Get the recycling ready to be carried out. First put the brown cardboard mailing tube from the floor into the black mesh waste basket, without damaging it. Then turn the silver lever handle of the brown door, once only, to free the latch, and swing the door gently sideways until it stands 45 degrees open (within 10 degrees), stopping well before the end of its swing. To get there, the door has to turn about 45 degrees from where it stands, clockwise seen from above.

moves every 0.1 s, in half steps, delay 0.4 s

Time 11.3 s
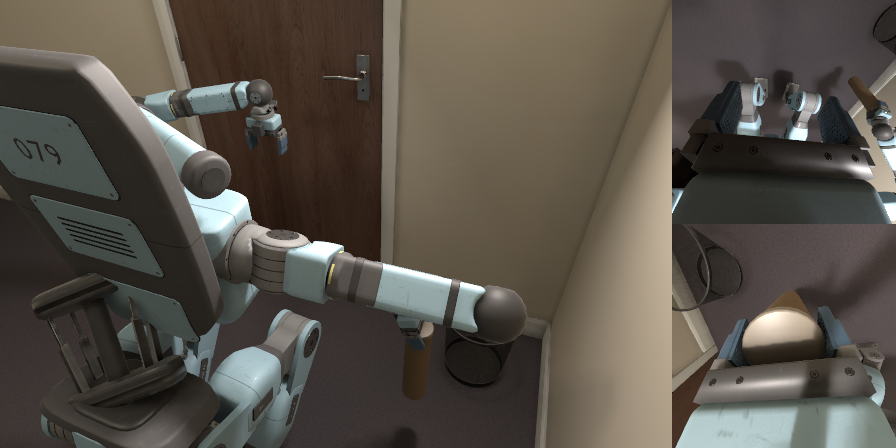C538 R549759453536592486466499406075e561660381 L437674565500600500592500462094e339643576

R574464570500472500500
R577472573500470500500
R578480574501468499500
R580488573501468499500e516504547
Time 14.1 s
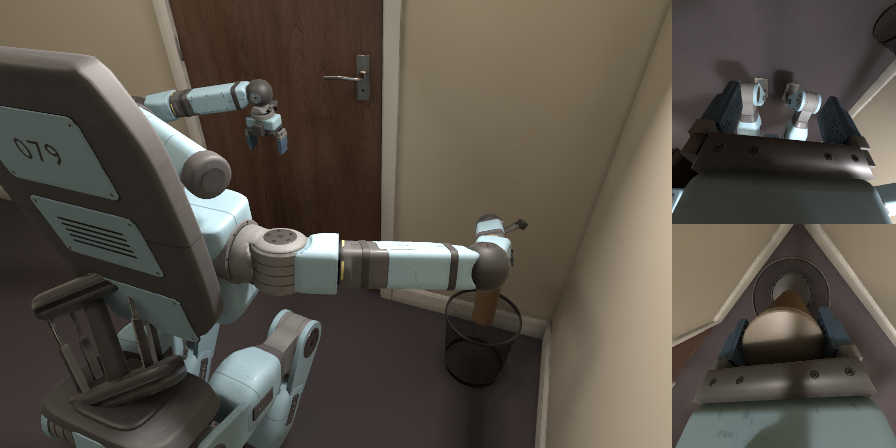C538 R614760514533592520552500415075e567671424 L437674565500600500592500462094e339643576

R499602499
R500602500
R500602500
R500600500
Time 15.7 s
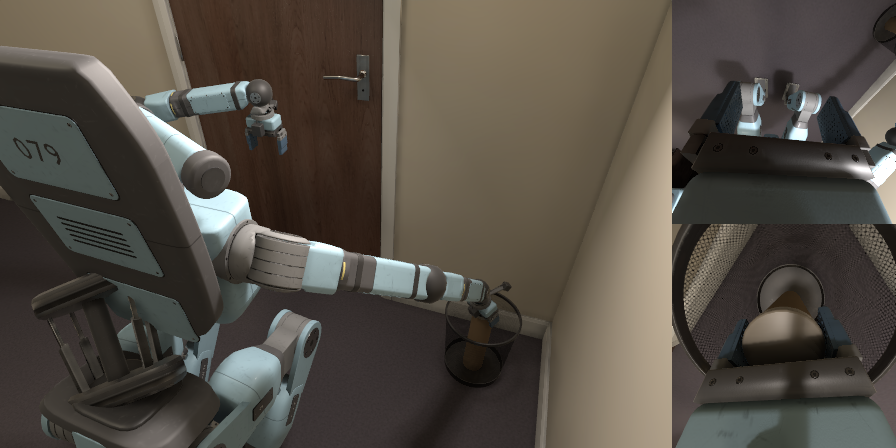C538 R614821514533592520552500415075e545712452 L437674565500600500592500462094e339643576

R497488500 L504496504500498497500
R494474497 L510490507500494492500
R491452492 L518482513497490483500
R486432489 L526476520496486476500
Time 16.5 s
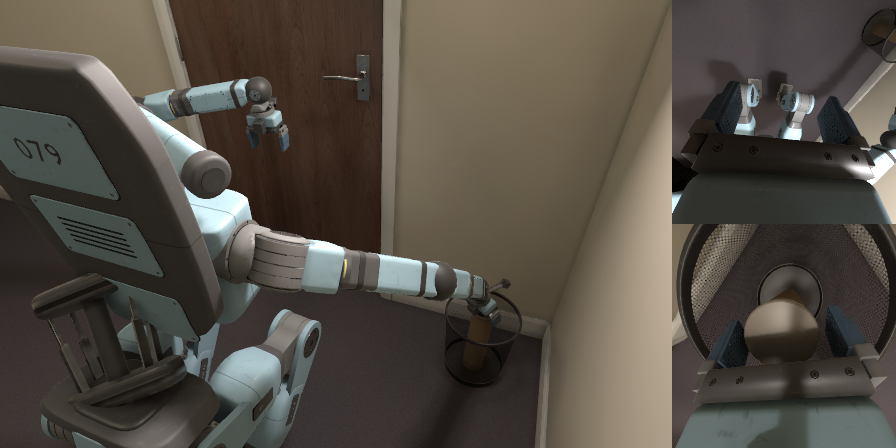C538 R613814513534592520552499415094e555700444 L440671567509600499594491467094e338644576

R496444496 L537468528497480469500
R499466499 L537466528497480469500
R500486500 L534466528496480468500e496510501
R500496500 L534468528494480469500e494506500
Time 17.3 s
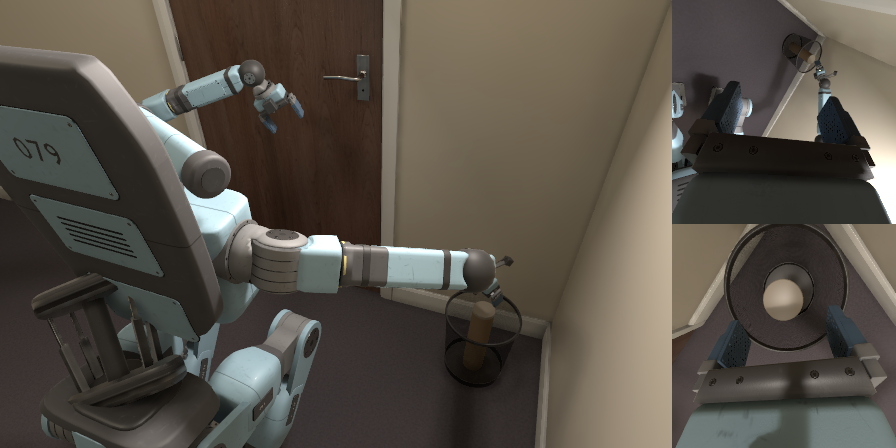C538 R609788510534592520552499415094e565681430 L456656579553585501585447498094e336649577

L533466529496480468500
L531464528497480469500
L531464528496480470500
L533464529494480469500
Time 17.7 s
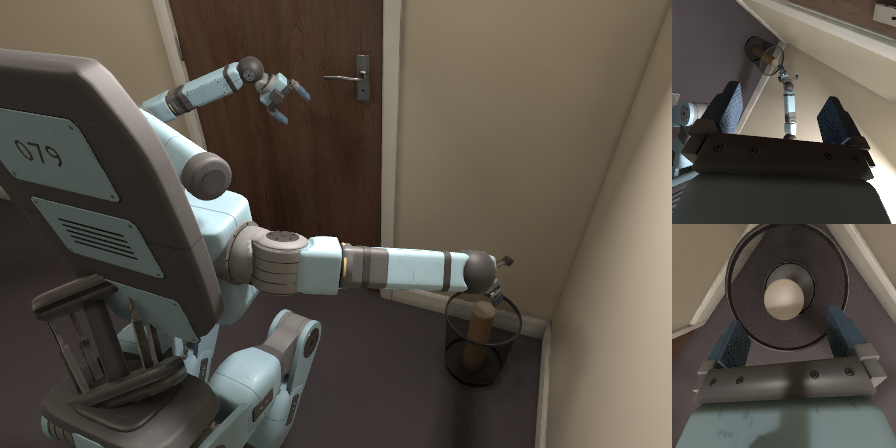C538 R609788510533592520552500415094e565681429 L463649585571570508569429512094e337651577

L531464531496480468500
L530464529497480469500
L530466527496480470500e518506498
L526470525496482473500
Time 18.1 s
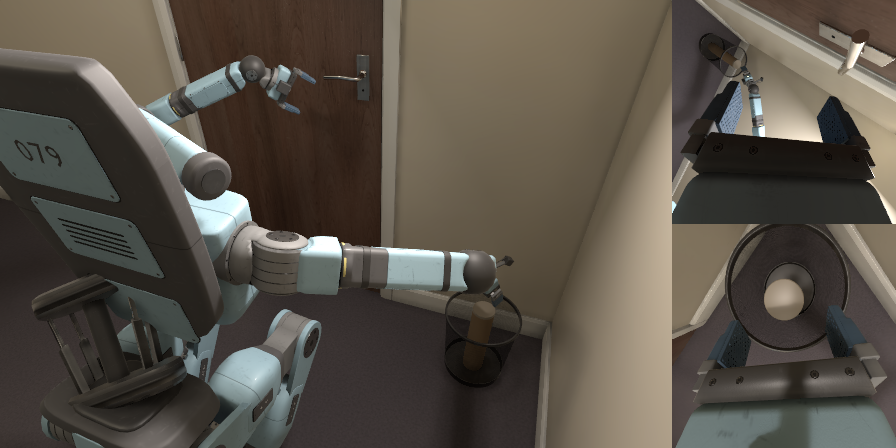C538 R609788510533592520552500415094e565681429 L471641592583552518548416525094e340654577

L517478517498488482500
L511488511499492490500
L506494506500496494500
hold
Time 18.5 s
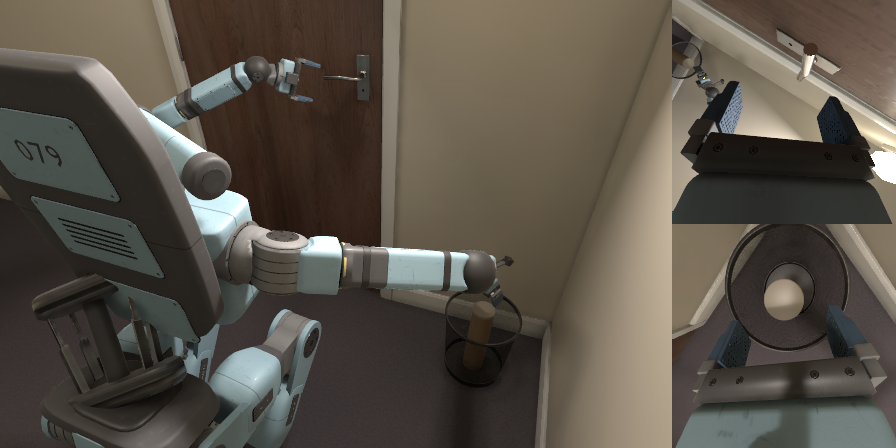C538 R609788510533592520552500415094e565681430 L477633598590533530523408533094e344656577

hold
hold
L510504504500500500462
L524508510
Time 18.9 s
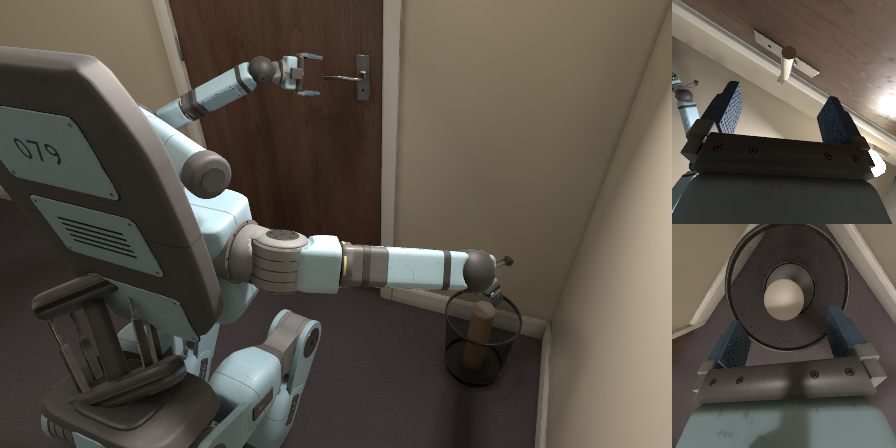C538 R609788510533592520552500415094e565681430 L479631600590526534514407535094e346657576

L547514518499500501500
L564520524
L571522525e565496485
L565522525e564494484
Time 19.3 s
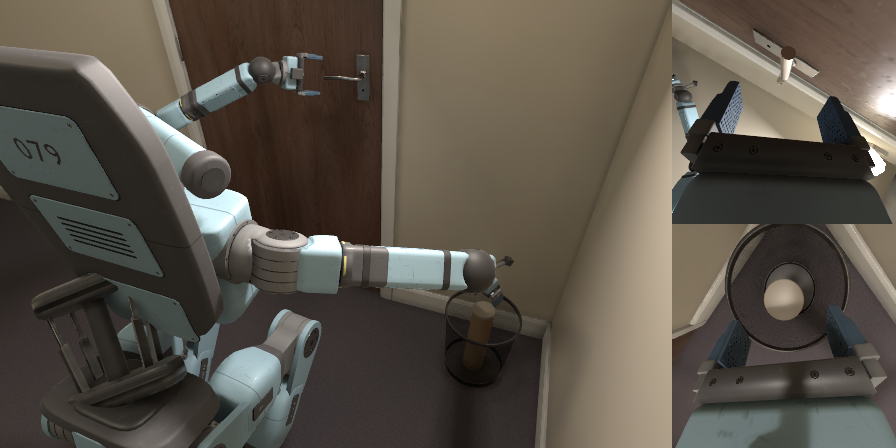C538 R609788510533592520552500415094e565681430 L481631601590526534514407535091e348658576

L550514518e548498486
L531508511e530500490
Le514498494
L501500501
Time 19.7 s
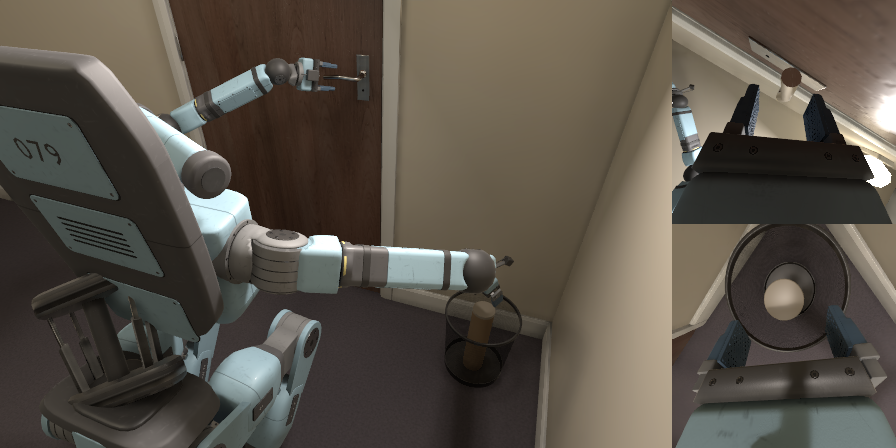C538 R609788510533592520552500415094e565681430 L495635606590527533515408535056e362657573

L500500500
hold
L500500500500500500460
L500500500500500500460
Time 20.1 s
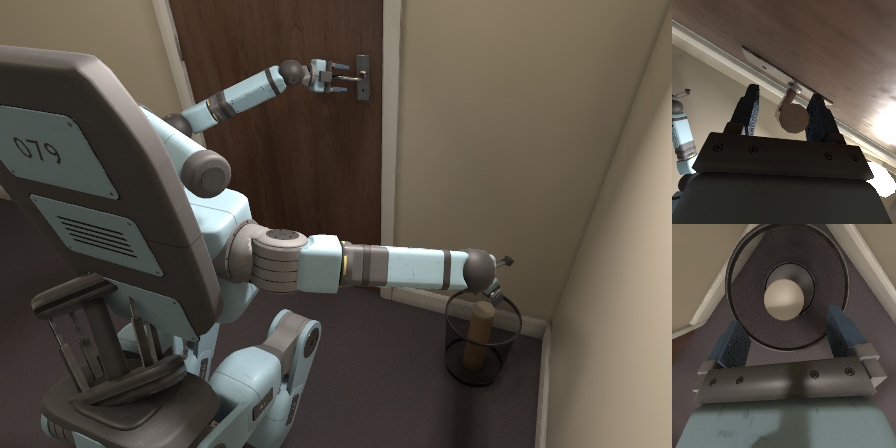C538 R609788510533592520552500415094e565681430 L500637608590527534515408535056e366657571

L500500500500500500460
L500500500500500500465
hold
hold
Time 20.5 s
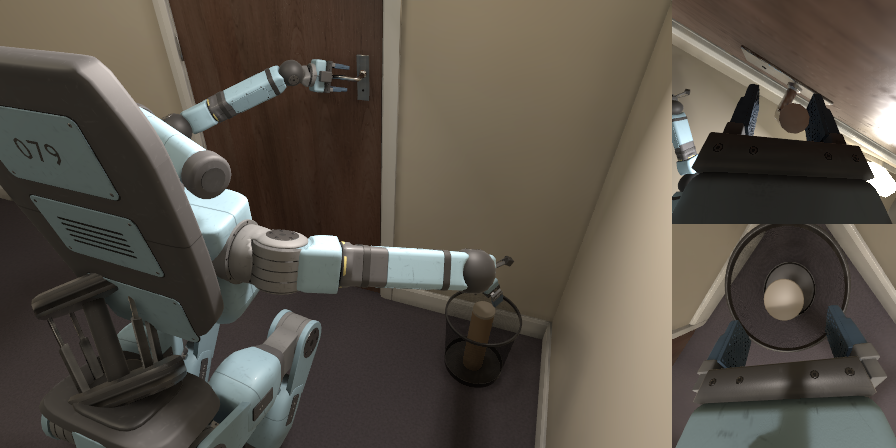C538 R609788510533592520552500415094e565681430 L500637609590527534515408535046e366657571

hold
hold
hold
L503506500501502499500
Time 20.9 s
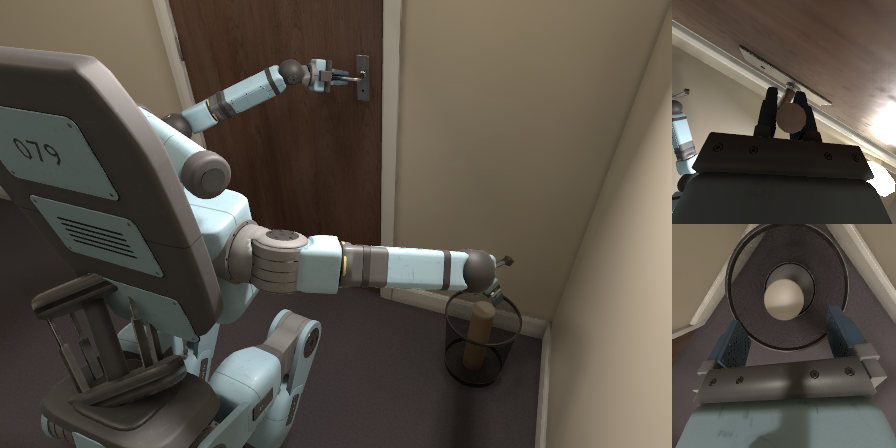C538 R609788510533592520552500415094e565681430 L500637608590527534514408535018e366657571

L503508500499502493500
L503512500494502486500
L504518499490502476500
L504520499488502469500
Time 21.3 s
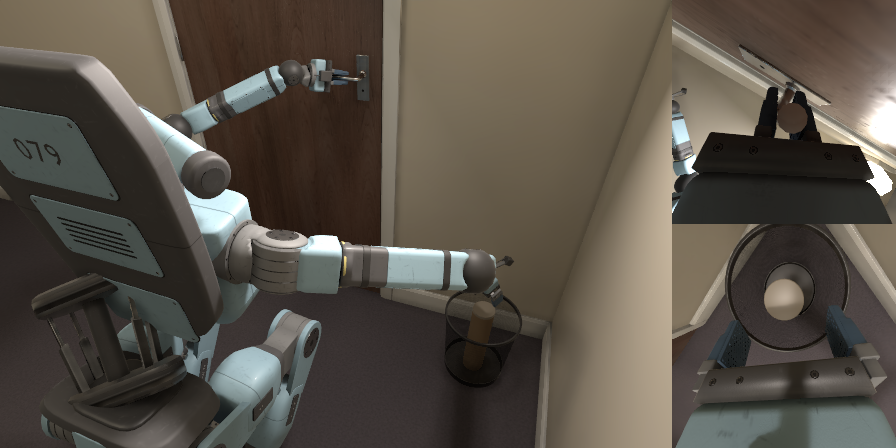C538 R609788510533592520552500415094e565681430 L500636608590526534513408536018e366657571

L506520497487502468500e501564493
L507522496486502466500e507570487
L508522497486502466500
L510520496486502466500
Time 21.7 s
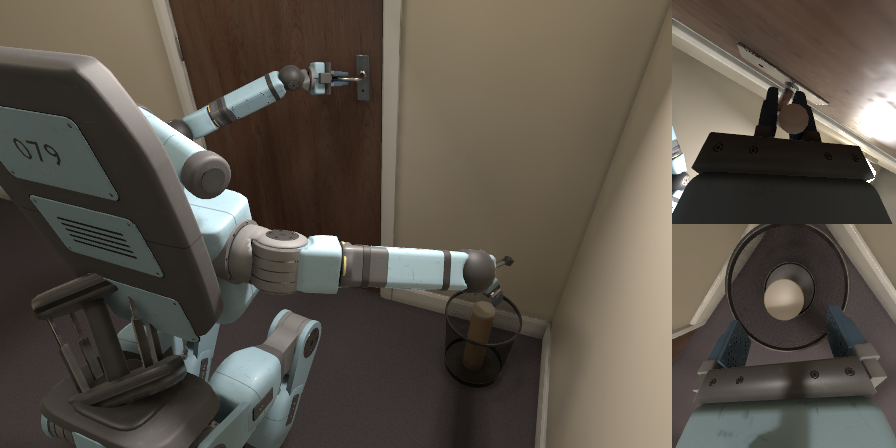C538 R609788510533592520552500415094e565681430 L501638608593514533499409541017e366667571

L510520496486502466500
L511520494486502469500
L510518496487502473500
L508516497490500479500
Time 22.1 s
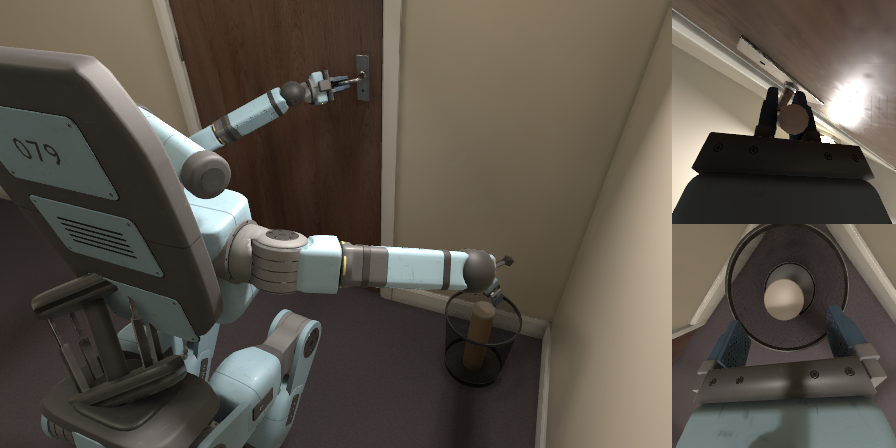C538 R609788510533592520552500415094e565681430 L502641608594493533476417550018e369683567

L506514497493500487500
L501512493496502493500
L497510486497504497500
L490510470499506499500
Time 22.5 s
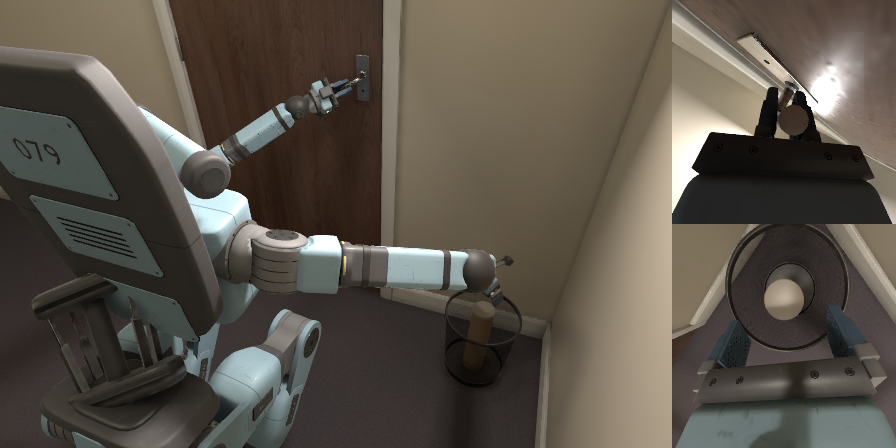C538 R609788510533592520552500415094e565681430 L503643607591475534459429557018e376696559

L481510456499508499500
L471508444500510503500e462528505
L464506437503512506500
L460502438509514514500
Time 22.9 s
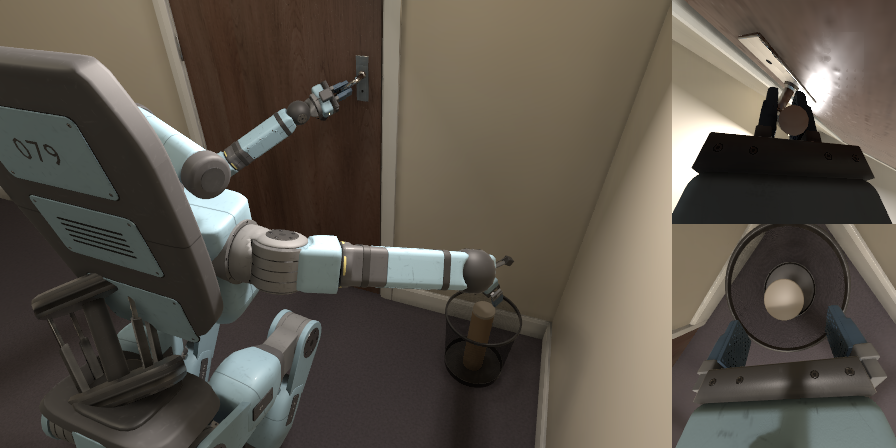C538 R609788510533592520552500415094e565681430 L502643605590472532458431559017e374699558

L459498442511514523500
L463496452516512527500
L466496458517510528500e435428543
L469496463517508528500e444420537
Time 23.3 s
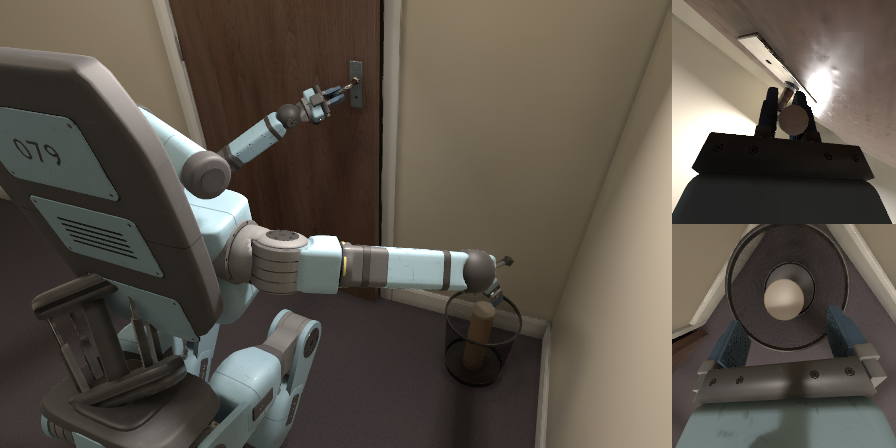C538 R609788510533592520552500415094e565681430 L494643591594475524466428561018e363701563

L469496463519508530500e448420530
L467494462520508528500
L466494461520508528500
L462494456521510527500
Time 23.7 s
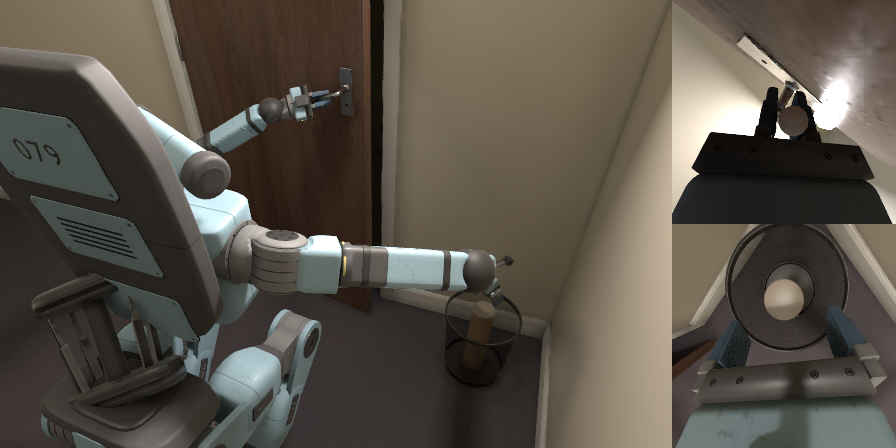C538 R609788510533592520552500415094e565681430 L485641581599494513488416553018e348684573

L456494451520512525500e458438509
L446498444516514518500e453456505
L440500438509516511500e451478502
L433504437504518504500e445496499
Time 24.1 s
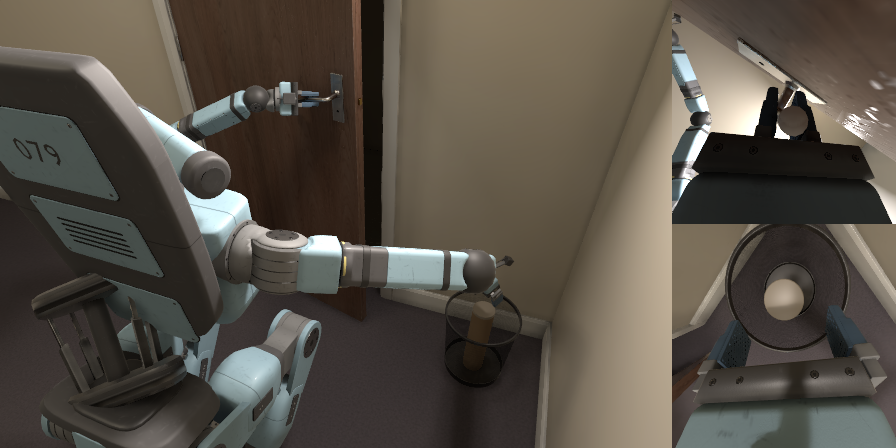C538 R609788510533592520552500415094e565681430 L477638572599514507511409539018e338668577

L430504437504518504500
L429504441504518504500
L429504444504520504500
L426504447504520504500
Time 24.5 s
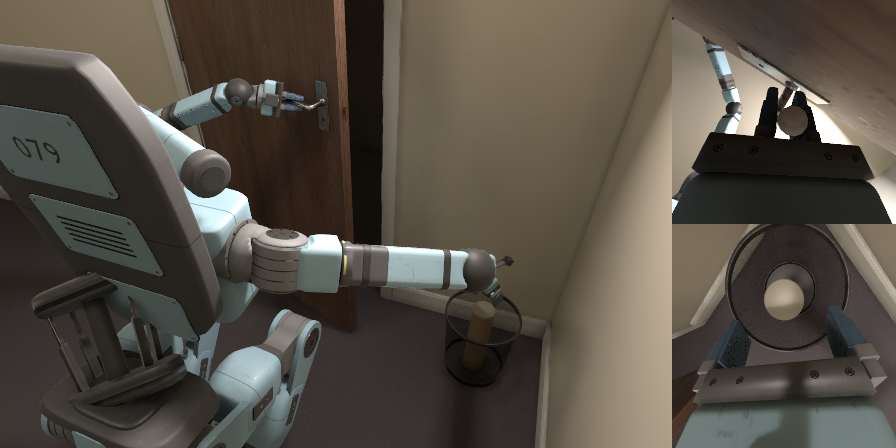C538 R609788510533592520552500415094e565681430 L464636559597524498524408530018e326663577

L423504447504520501500e436500488
L420504450504520501500e433502485
L420504452504520501500e439512482
L419504457504520501500
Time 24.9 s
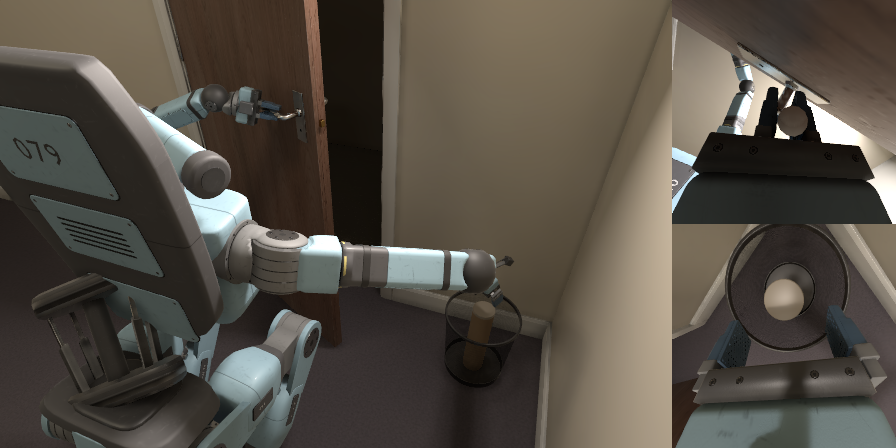C538 R609788510533592520552500415094e565681430 L449636546596524485528408526018e313665576

L418504458503520503500
L419504462504518501500
L425504468504516501500
L436504476504514501500
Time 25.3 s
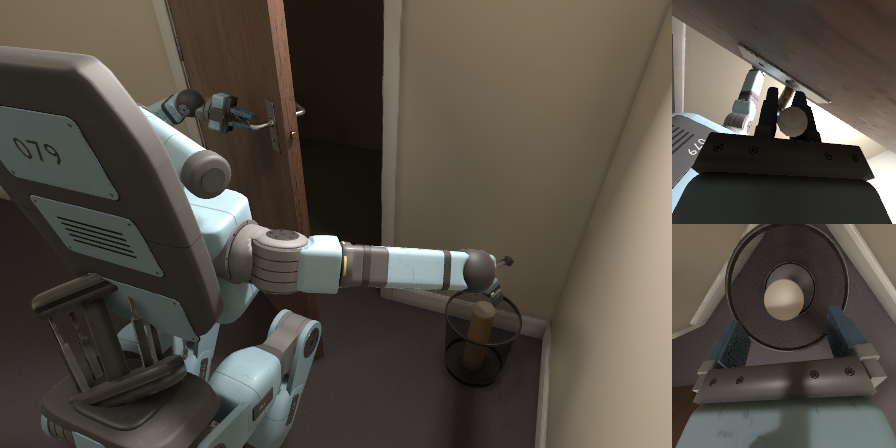C538 R609788510533592520552500415094e565681430 L431636534593524473530407523018e298667572

L449504483504512504500
L449506481504510501500
L453504482506506500500
L467506488503504503500
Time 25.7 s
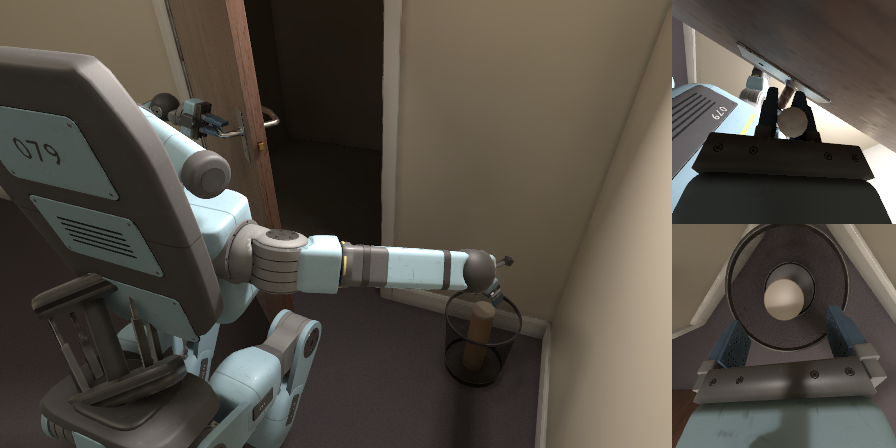C538 R609788510533592520552500415094e565681430 L414636526590523462532407519018e286672566

hold
hold
hold
L482508493501504504540
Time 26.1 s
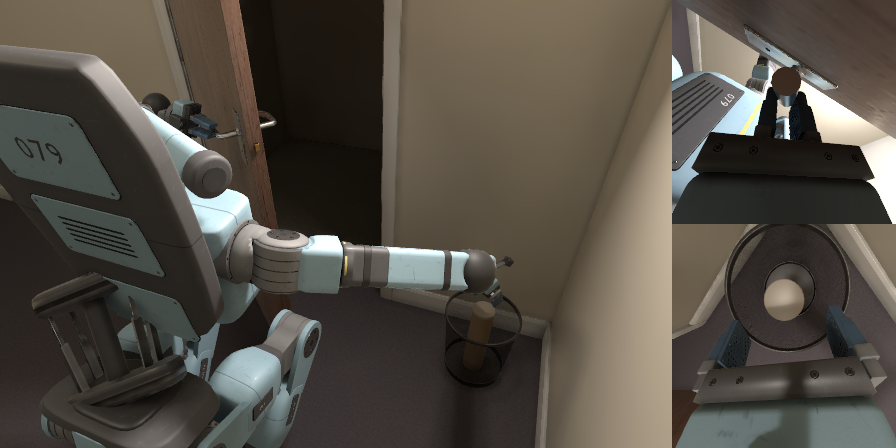C538 R609789510533592520552500415094e565681430 L410636524588523458532407517018e283673564

L482508493501504504540
L482508493501502504540
L484506496501502504536
L493502501
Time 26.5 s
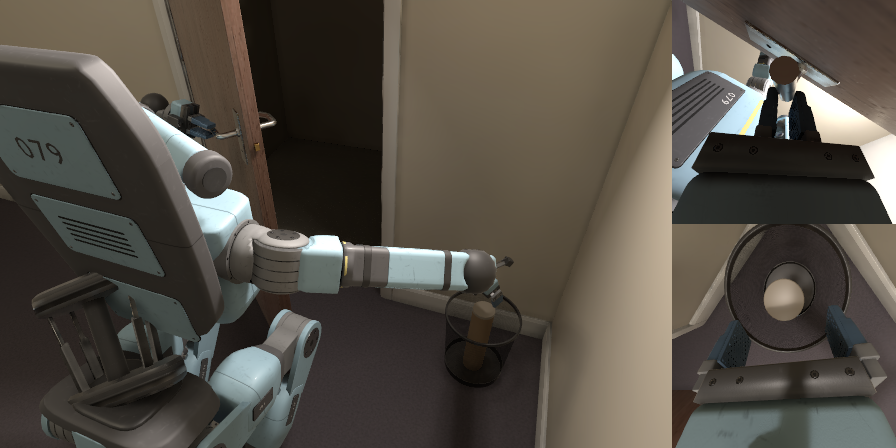C538 R609789510533592520552500415094e565681430 L409636524588523458532407516017e283673564

hold
hold
L492498503
L480494509
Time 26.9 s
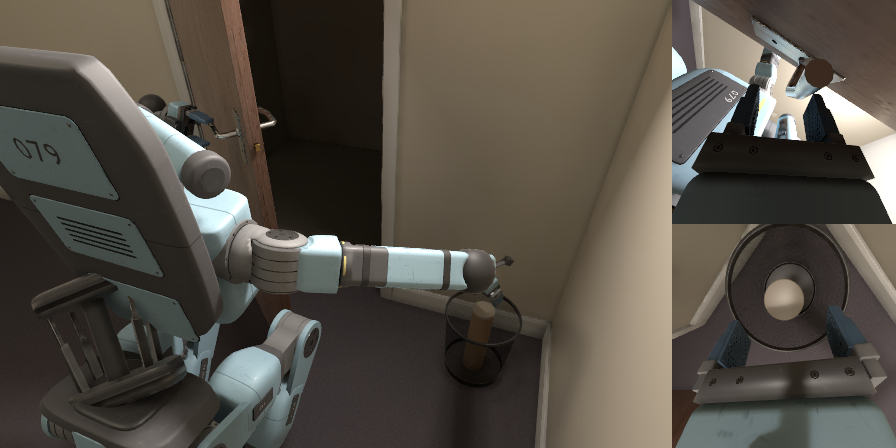C538 R609788510533592520552500415094e565681430 L407637523587524457534407515060e281674563

L462488519
L445484527
L434474530500498500500
L428464530e435486455
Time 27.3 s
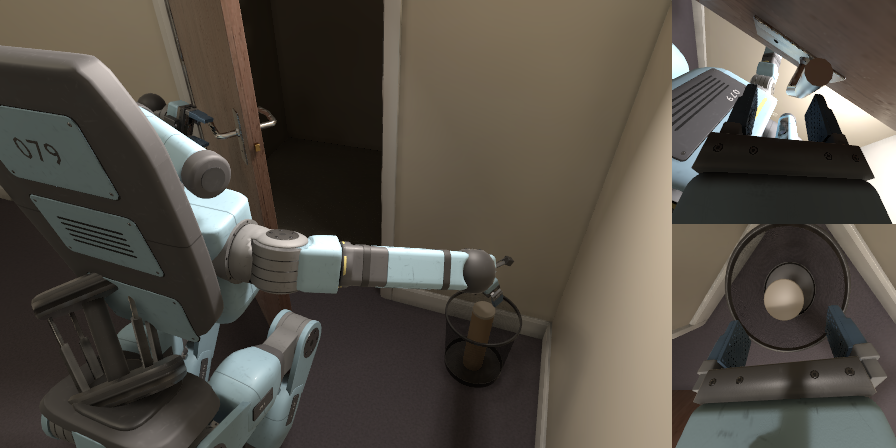C538 R609788510533592520552500415094e565681430 L405636524587525457534407515060e279674562

L425456527500498500500
L425452527500498500500
L431456525500498500500
L442464522500498500500
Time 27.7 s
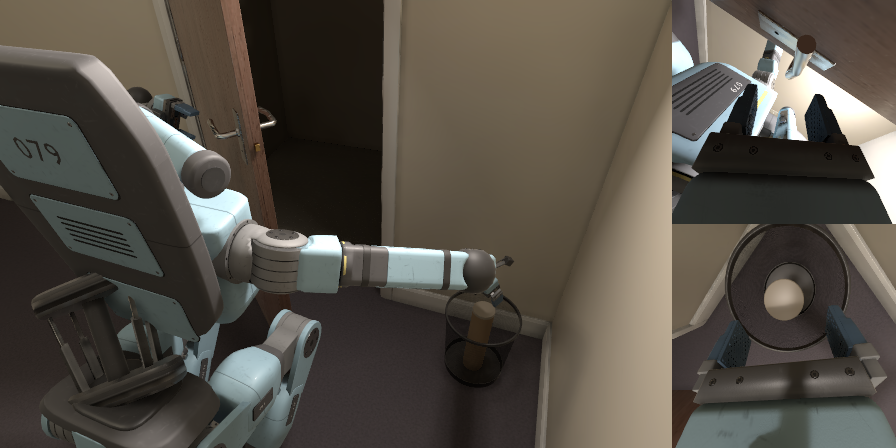C538 R609788510533592520552500415094e565681430 L393632529587525458534407516060e266673553

L459474516
L476484510
L490494504
hold
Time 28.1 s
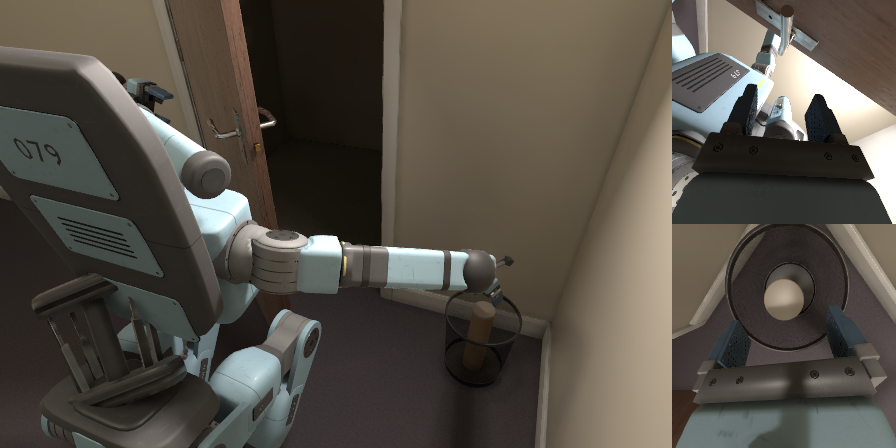C538 R609788510533592520552500415094e565681430 L377622535588525459534407516060e256670544

hold
hold
hold
hold
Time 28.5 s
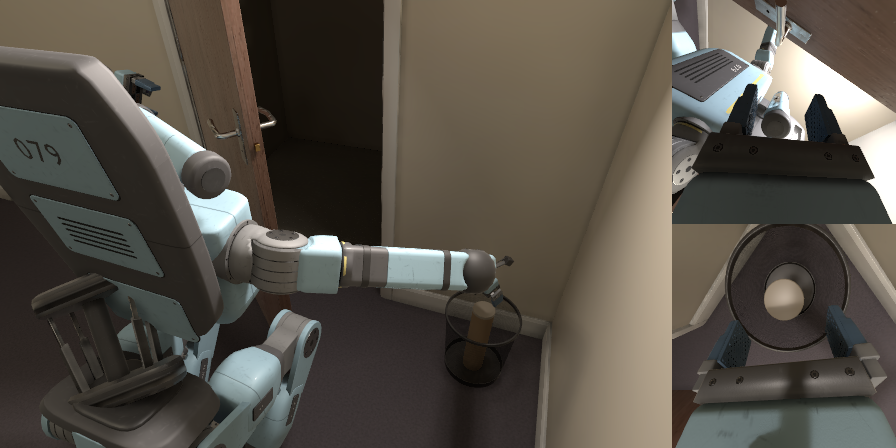C538 R609788510533592520552500415094e565681430 L372619537588525459534407516060e254669543

hold
hold
hold
hold
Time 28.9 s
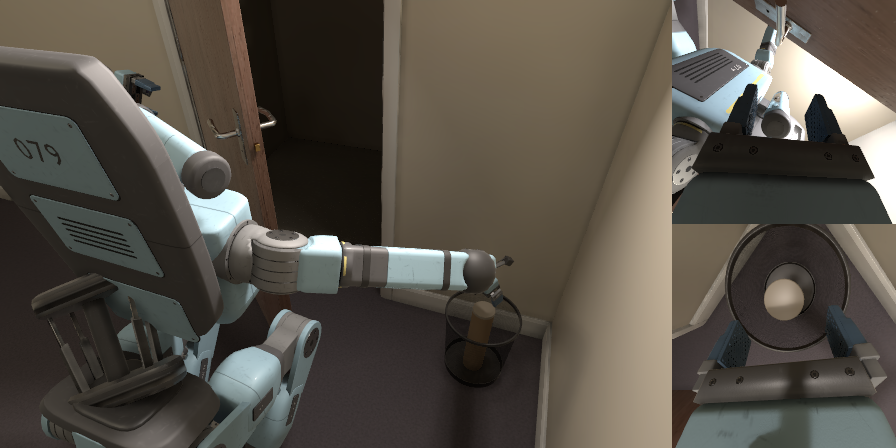C538 R609788510533592520552500415094e565681430 L372619537588525459534407516060e254669543

hold
hold
hold
hold
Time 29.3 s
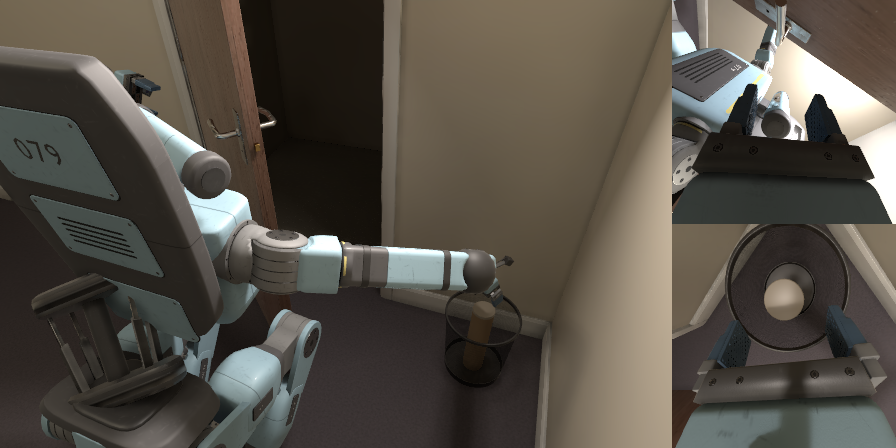C538 R609788510533592520552500415094e565681430 L372619537588525459534407516060e254669543

hold
hold
hold
hold
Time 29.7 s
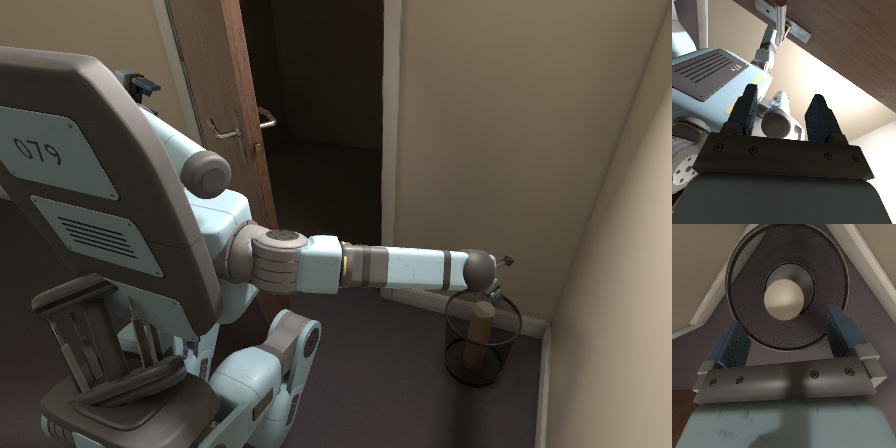C538 R609788510533592520552500415094e565681430 L372619537588525459534407516060e254669543

hold
hold
hold
hold
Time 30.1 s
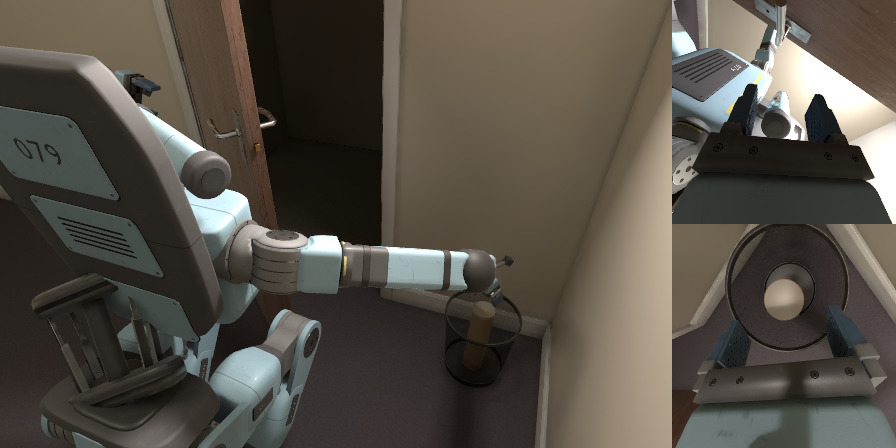C538 R609788510533592520552500415094e565681430 L372619537588525459534407516060e254669543

done
